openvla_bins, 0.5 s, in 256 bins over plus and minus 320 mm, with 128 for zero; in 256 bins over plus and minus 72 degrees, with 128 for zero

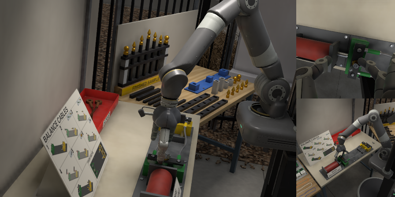R 46 193 1650, -15 96 24, 2 -23 97, 71, tips 0 -50 176, 30 123 159, 0 45 178, -30 124 157. Camera 1751, 13 -92 -38

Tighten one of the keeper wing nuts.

125 127 130 124 155 139 133 128 128 128 128 128 128 128 129 128 128 128 128
